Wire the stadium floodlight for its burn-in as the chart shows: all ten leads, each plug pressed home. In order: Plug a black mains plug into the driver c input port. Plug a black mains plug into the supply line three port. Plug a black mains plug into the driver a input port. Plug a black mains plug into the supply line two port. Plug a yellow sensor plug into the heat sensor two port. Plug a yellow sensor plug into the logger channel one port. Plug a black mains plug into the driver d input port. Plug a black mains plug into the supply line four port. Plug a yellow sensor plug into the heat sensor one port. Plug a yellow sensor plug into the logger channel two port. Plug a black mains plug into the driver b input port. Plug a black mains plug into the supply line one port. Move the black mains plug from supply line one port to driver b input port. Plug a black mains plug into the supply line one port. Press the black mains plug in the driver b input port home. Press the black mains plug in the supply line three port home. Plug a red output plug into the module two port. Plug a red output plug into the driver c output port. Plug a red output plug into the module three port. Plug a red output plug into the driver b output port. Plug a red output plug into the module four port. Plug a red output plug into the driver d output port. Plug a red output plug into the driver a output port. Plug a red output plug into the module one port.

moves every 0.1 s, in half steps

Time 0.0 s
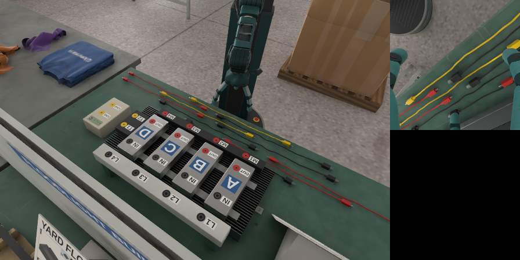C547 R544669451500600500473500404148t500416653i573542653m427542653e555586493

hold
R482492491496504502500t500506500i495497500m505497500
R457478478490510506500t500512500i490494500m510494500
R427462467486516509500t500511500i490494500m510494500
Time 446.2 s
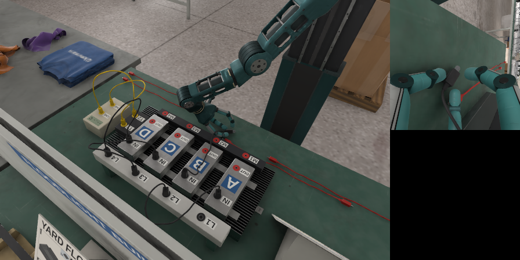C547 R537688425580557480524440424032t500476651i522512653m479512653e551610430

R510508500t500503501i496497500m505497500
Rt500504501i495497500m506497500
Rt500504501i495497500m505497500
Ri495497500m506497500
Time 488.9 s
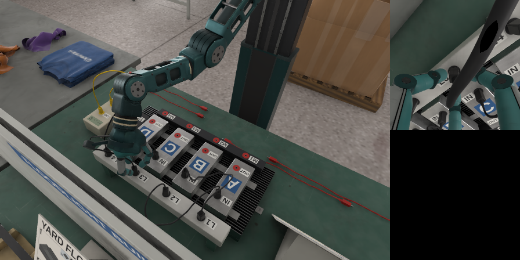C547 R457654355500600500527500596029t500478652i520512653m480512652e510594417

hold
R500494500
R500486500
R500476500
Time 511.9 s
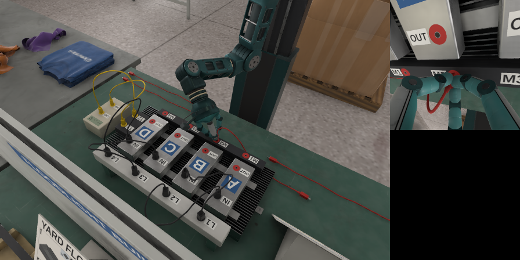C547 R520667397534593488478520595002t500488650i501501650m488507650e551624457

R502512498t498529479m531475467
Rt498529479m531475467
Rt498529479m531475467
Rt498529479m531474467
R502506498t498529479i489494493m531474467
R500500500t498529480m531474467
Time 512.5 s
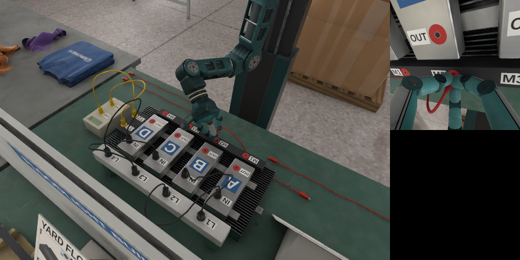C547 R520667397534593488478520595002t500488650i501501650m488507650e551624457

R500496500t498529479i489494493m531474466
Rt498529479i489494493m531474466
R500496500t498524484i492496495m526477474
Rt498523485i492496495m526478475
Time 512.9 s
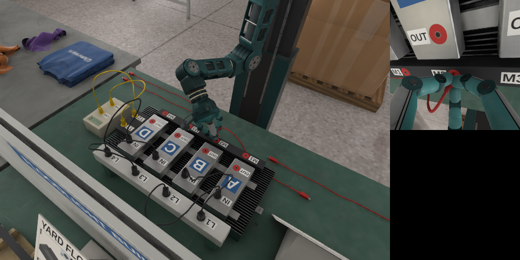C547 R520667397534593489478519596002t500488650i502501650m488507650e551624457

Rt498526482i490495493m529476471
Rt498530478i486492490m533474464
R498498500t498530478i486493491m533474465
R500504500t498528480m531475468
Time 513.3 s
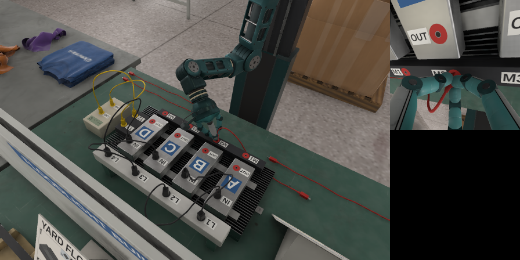C547 R520667397534593489478519596002t500488650i502501650m488507650e551624457

R500512500t498522486i490495494m525480478
R500510500t499508496i497498498m509492494
R500506498t500499500i501500500m500500501
R500504498t500499500i502501500m499500500
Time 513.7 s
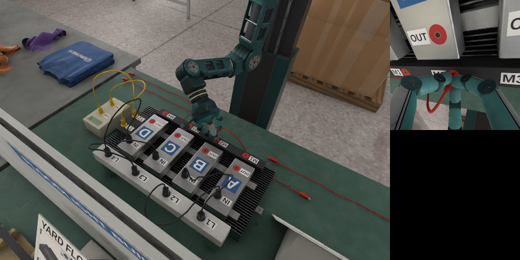C547 R520667397534593488478520595005t500486651i502501650m487508651e551624457

Rt500499500m499501500
R502504500t500498499i503502500m499501499
Rt500496499i504502500m498501499
Rt500496500
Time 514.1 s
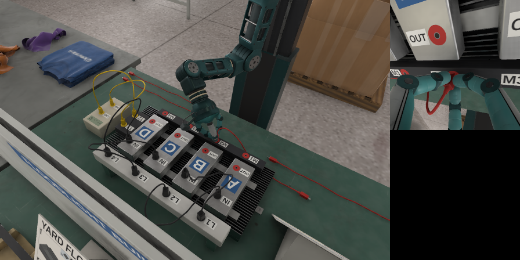C547 R520667396534593489478520596011t500483650i505503649m484509650e551624457

Rt500498501m498501500
Rt500496501i508505502m495503501
Rt500496501i513507502
Rt500496501i512507502m497502502
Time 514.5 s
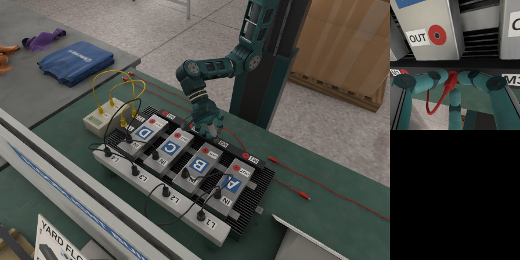C547 R520667396534593489478520596024t500478651i514508651m480511651e551624457

Rt500498501
Ri504502501
Rt500499501i502501501
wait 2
R488470504t500501500i499500500
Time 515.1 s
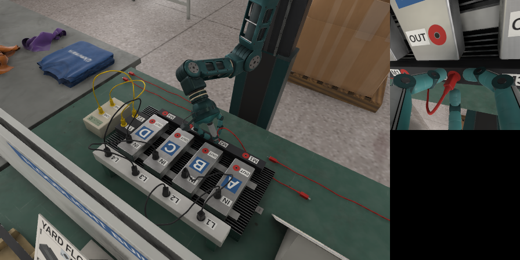C547 R520667396534593489478520596030t500476653i520512653m480512652e551624457

R478438505500498502500t500508497i490494496m510494496
R478412503496490512500t500503500i498499500m501499500
R490404498493480524500t500506498i492496497m507496497
R513410486487464534500t500515493i482490489m517490490
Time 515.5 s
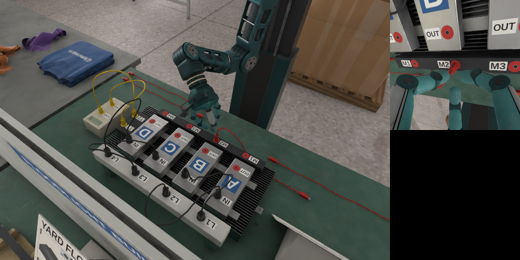C547 R516654397529595488473520594020t500481651i515509651m484509651e547623455

R537426473483452537500t500499501i502501502m499501502
R556450462481444535500t500494503i507504504
R566470457479440531500
R570488451475436525500m495503502
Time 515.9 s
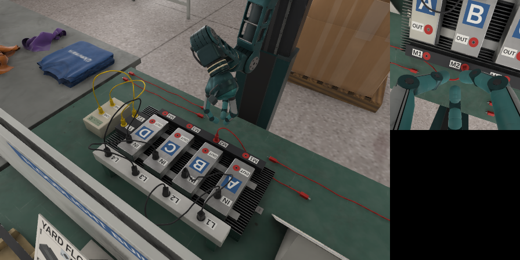C547 R526640390507598480433519571020t500481652i515509652m484509652e549623453

R572502449473436521500
R576516447473436517500
R578526447471436515500
R578534447469436515500
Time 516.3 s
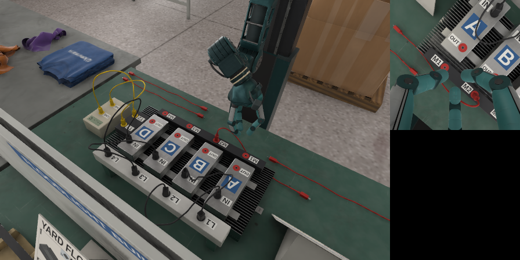C547 R541642379506593465406517529024t500480653i517510653m482510653e552624453

R578540449467438513500
R578546451465438513500
R578548453465438513500
R576548457465438513500
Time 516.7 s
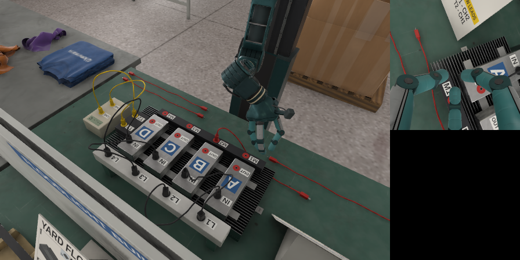C547 R558651368517584448402509482024t500480653i517510653m482510653e555624453

R574548459466438511500
R572546461466438511500
R574542463466436511500
R573542467468436511500
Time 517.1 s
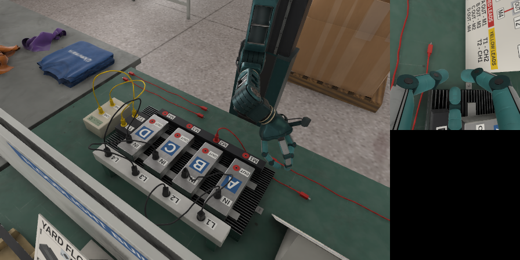C547 R575660360536572441420491441024t500480653i517510653m482510653e555623448

R571544471472436511500
R567554475473438515500
R559564482477440517500
R542572494485452517500
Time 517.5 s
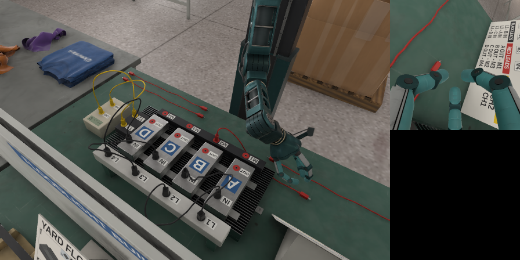C547 R589671355555566448455471416024t500480653i517510653m482510653e556620435

R524572501491468518500
R512558502496484512500
R508540500498492508500
R504518500
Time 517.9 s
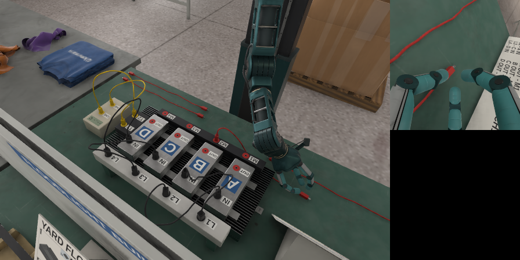C547 R593683355557568454471464411024t500480653i517510653m482510653e557618429

hold
R500500500
hold
R500502498
R504510496
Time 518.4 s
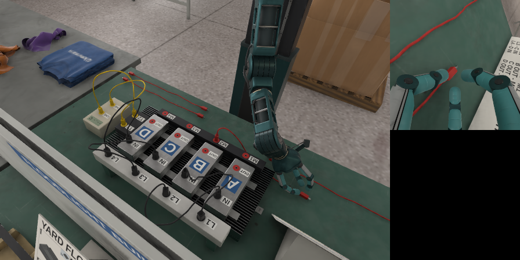C547 R593685355556568454472464411024t500480653i517510653m482510653e557618429

R508520492500502500500
R512526488
R512526490
R510522492
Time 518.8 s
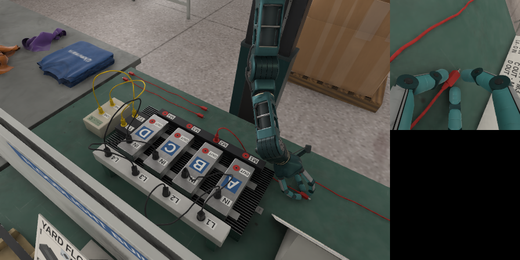C547 R596690353556568454471464411023t500480652i517510653m482510653e558616425

R506518496500502500500
R502514496
Rt500503501i496497500m504498500
hold
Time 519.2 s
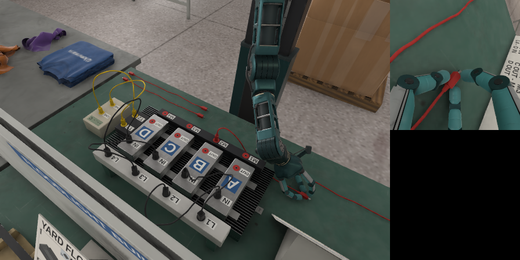C547 R596690353556568453470463412021t500482652i517510653m483510652e558615423

Rt500503501i495497500
R502510498t500498501i495497500m499500501
Ri495497500
Ri495497500
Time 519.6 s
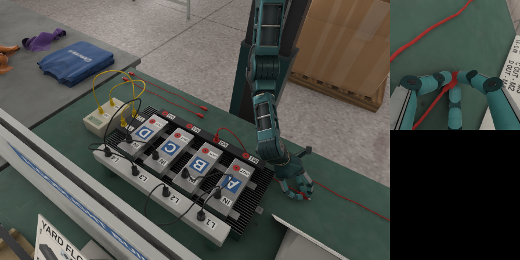C547 R596690353556568453470463412012t500485651i510506653m486508652e558615423

Ri495497499
Ri495497499
Rt500501500i497498498m503498499
Rt500504499i494496496m507496497
Rt500507497i490494493m511494494
hold
R500506500
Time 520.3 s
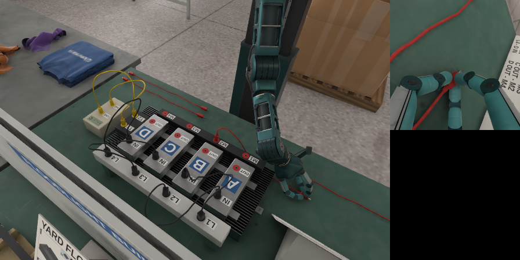C547 R596690353556568453470463412008t500486651i507504652m487507651e558615423

R498498502
R494488506
R488476510
R485468513t500505498i497498499m508495496
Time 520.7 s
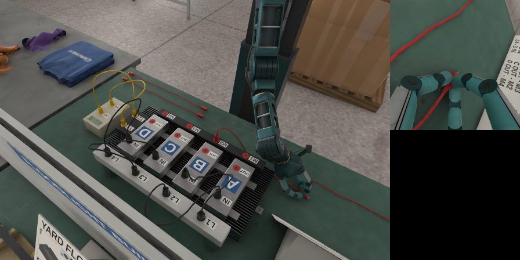C547 R595688353556568453470464412005t500486651i502501649m487507651e558617426

R485468513t500504498i501500501m506496497
R490476512m506496497
R494488504m506495497
Rt500505498m506495497
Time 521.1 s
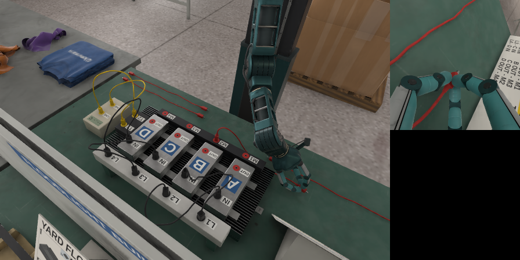C547 R593683356556568453470464412005t500485651i503502650m487507652e557618430

R500500498i501500501m506495497
Rm506494497
Rt500508496i497498498m510492494
Rt500515492i488492491m518487488
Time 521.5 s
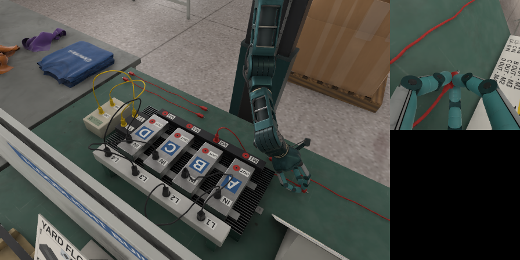C547 R593683355556568453470464412005t500486651i504502651m487507652e557618430

Rt500520488i482489485m524484481
Ri483490487m523484482
Ri485491489m523483482
Ri487491490m523483482
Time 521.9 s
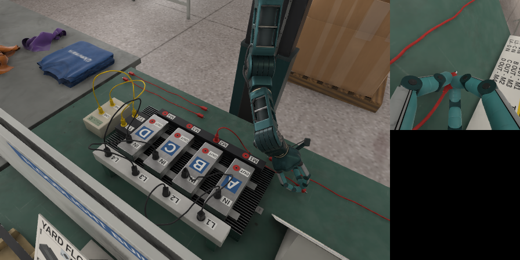C547 R593683355556568453470464412002t500487651i501501649m488507651e557618430

Rt499519488m523483482
Ri487492490m523483482
Rt499519488i487492490m522482481
R500494500500502498500t499519489i488492491m522482482
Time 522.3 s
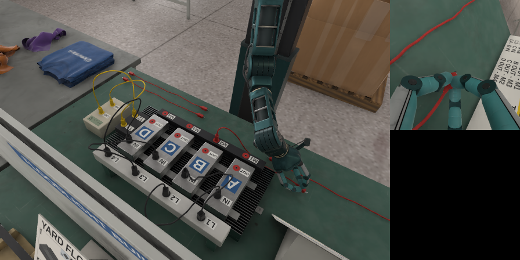C547 R593683355556568453470464412002t500487651i501501649m488507651e557618430

R500472496500512494500t499519489i488492491m522482482
R496450496502524490500t499519488i488492491m522482481
R486430499507538486500t499520488i488492491m522481481
R474424503513548484500t499522486i486491489m525480478
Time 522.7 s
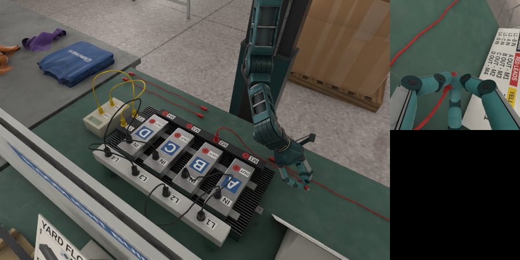C547 R592674354552566446454468417002t500487651i501501649m488507651e557621437

R460430506521558485500t499525484i483489486m528478474
R448446506527562487500t499527481i480487483m531477470
R438460506531564487500t499528481i480487483m531477470
R434470505533564487500t499528481i481488484m531476470
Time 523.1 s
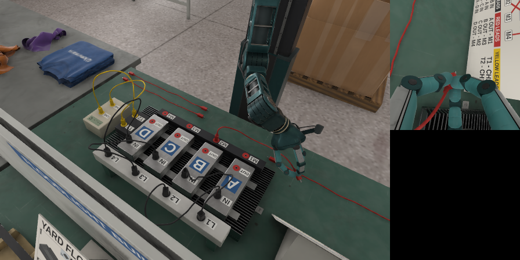C547 R581662356533573440421486440001t500487650i501500649m488507651e556623445

R432474507531564487500t499525484i485490488m528478474
R432476511529564487500t499520487i492494494m522480480
R431474513529564485500t499520487i492494494m522480480
R429472515527564481500t499521487i492494494m523480480
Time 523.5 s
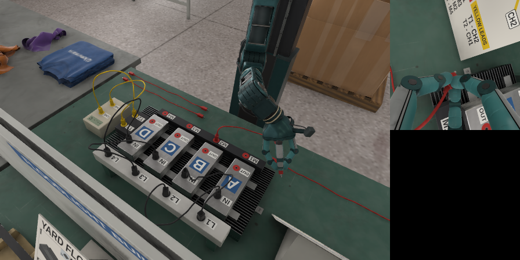C547 R566657358514583446402504481002t500487650i501501649m488507651e555623448

R427468519523566479500t499521487i492494495m523479480
R427464523519566477500t499522486i491494494m524479478
R425460529515564475500t499524483i488492491m527477474
R423458533513564472500t499527481i485490488m530476471
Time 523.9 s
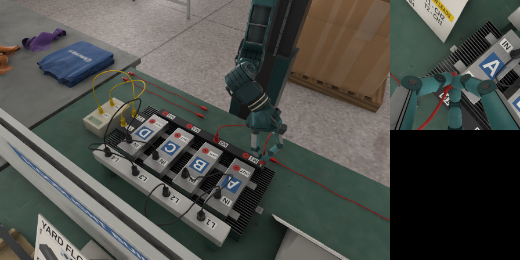C547 R550649362506589455406520528002t500487650i501501649m488507651e554624451

R420458541511564472500t499529480i483489486m531475468
R416460545507564472500t499528480i483489487m531475468
R412464549505566472500t499528480i484489487m532475467
R410472554505566470500t499527481i484490488m531475468
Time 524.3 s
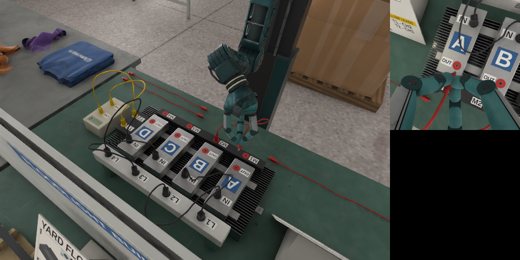C547 R533641371505591458435535568001t500487650i501500649m488507651e553624456

R408480558505566470500t499527480m532475467
R408490560505564470500t498528480i485490488m532474467
R407500562505564470500t498528480i485490488m532474467
R407512564505564470500t498527481i486490489m531474467
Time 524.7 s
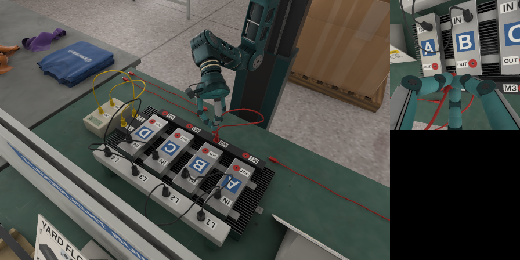C547 R514638384506591459481542589001t500487650i501500649m488507651e553624458

R407524564507564468500t498527481i486490489m531474467
R411534563507562466500t498527480i486491489m531474467
R418546557509558464500t498528480i487491490m531474467
R426554547511554464500t498528480i487491490m531474467
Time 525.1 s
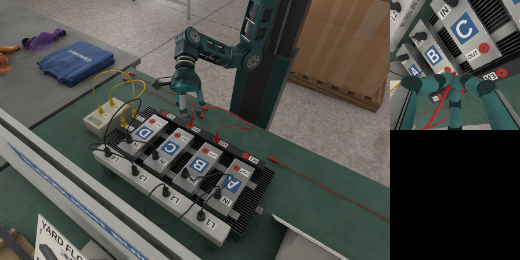C547 R497643395510591459526538589001t500487650i501500649m488507651e551624459

R441558532511544466500t498527480i487491490m531474467
R457556516511532472500t498527481i487491491m531474467
R476552505509520482500t498527480i488492491m531474467
R490542500504510490500t498528480i488492491m531474466
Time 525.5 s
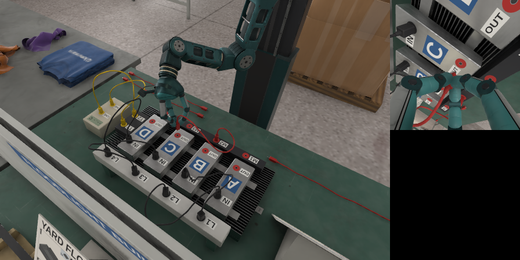C547 R486656401520590462558520579001t500487650i501500649m488507651e545623458

Rt498527480i489492492m530474467
R500506500t498525483i493495495m527475471
Rt498520488i497497498m522478479
Rt498521487i496497498m523477478
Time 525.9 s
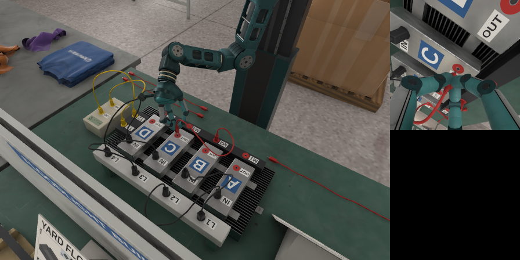C547 R486659401521590462559519578002t500487650i501501649m488507651e545623458

Rt498523485i496496498m524477477
R500502500502500500500t498523485i496496498m524477477
R500506500t498523485i496496497m524477477
R500510500502500500500t498523485i496496497m524477477
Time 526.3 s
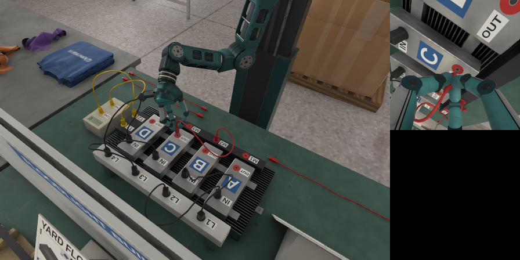C547 R486659401521590463559518578002t500487650i501501650m488507651e545623457

R500510500t498523485i496496497m524477477
R500510500t498523485i496496497m524477477
R500510500t498523485i496496497m524477476
R500510500t498523485i496496498m524477477
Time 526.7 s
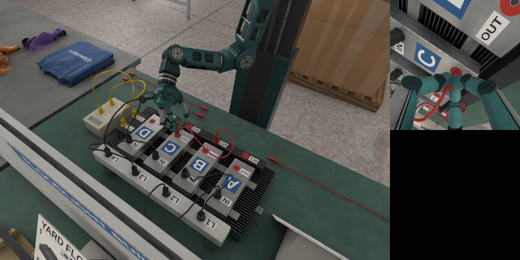C547 R486661400521591463559518578002t500487650i501501649m488507651e546623458

R500508500t498525483i495495497m526476474
Rt498527481i492494495m529474470
Rt498530478i488492492m532473466
Rt498529479i488492492m532473466
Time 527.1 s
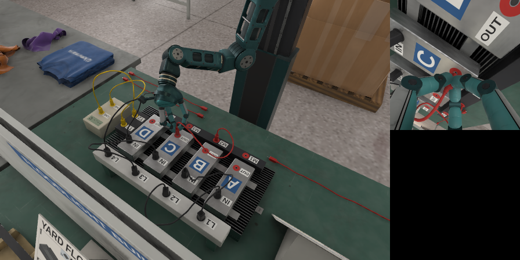C547 R486662401521591463559518578002t500487650i501501649m488507651e546623458

R502506500502500502500t498527480i488492492m530474468
R502506498504500506500t498527480i489492492m530474468
R504508498506500508500t498527480i489492492m530474468
R502510498t498527480i490493493m530473468
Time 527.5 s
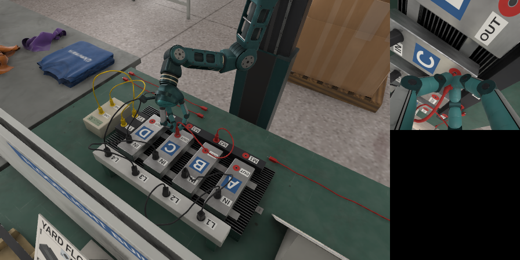C547 R486662401518592464559519579001t500488650i501501649m488507650e547624458

R502512498504500502500t498527480i490493493m530473468
Rt498527481i491493494m530473468
Rt498527481i491493494m530473468
Rt498527481i491493494m530473468
Rt498527481i492494495m530473468
R500510498t498528481i492494495m530473468
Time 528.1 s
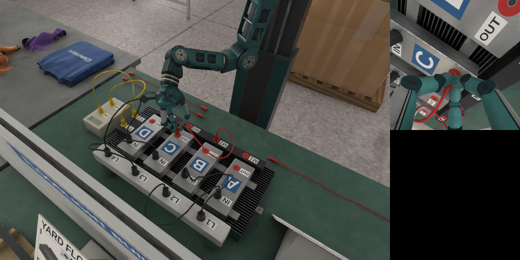C547 R486662401516592465559519579001t500488650i501501649m488507650e547624458

R500514498t498528481i492494495m530473468
R502518498t498528480i492494495m530473467
R502520496t498528480i493494495m530473467
R502520496t498528481i493494496m530472468
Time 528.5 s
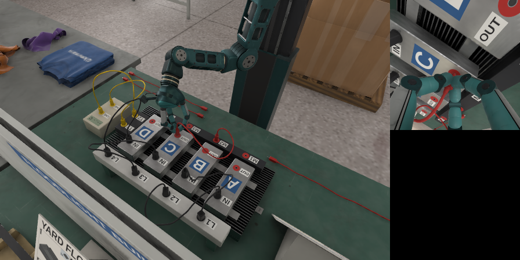C547 R486663401516592465559519579001t500488650i501501649m488507650e548624458

Rt498528481i493494496m530472468
Rt498528480i493494495m530472467
Rt498528480i493494495m530472467
Rt498528480i493494495m530472467
R500510498t498528480i493494496m530472468
R500504498t498528480i493494496m530472467
R500498500t497528480i493494496m530472467
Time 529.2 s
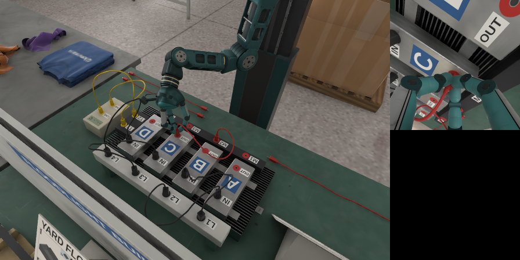C547 R486663400517592466559519579002t500488650i501501650m488507650e547624458

R500496500t497528480i493494495m530472467
Rt498527480i493494495m529472468
Rt498522486i495496497m523476477
Rt498523485i494495496m525476475
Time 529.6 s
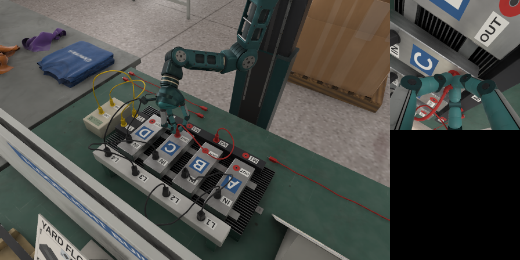C547 R486663400517593466559518579002t500487650i501501650m488507650e548624458

Rt498526482i491493494m529474471
Rt498530478i489492492m532473465
R500500500t498529479i489492492m532473466
R500506500t498527481i489492493m530473469
R500512498t499519489i493495496m523483482
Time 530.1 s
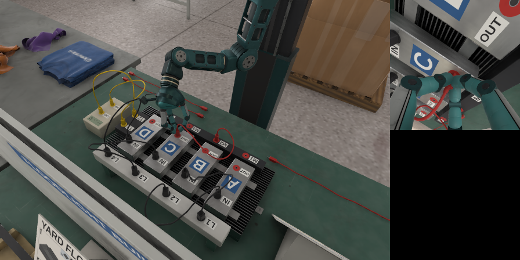C547 R486663400517593466559519579002t500487650i501501649m488507650e548624458

R500508498t500505498i498499499m506495497
R500506498t500499500i501500500m499500500
R500506498t500499500i502501500
Rt500498499i503501500m499500499
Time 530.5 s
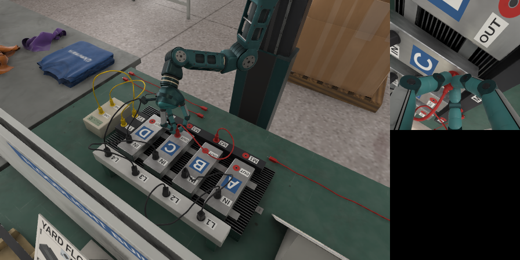C547 R486663401516592466559519579005t500486650i501501649m486508651e548624458

Ri503502500m499500499
Rt500496500i504502501m498501500
Rt500498500i502501500
Rt500493502i510506502m494503501
